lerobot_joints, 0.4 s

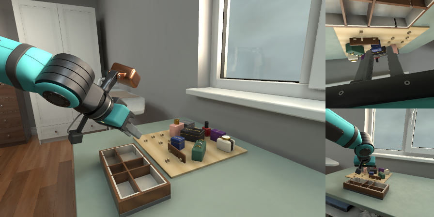R joints 7 -4 115 47 43 -73, 721 30 118, 57 43 -70, -61 79 -1, 26. Camera 685 -452 297, 24 94 -23, 97 -26 -3
{"j1.pos": 7.1, "j2.pos": -3.6, "j3.pos": 115.1, "j4.pos": 47.0, "j5.pos": 42.8, "j6.pos": -73.1, "grip.pos": 24}

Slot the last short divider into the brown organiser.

{"j1.pos": 8.3, "j2.pos": 4.2, "j3.pos": 105.3, "j4.pos": 48.7, "j5.pos": 59.0, "j6.pos": -87.8, "grip.pos": 24}
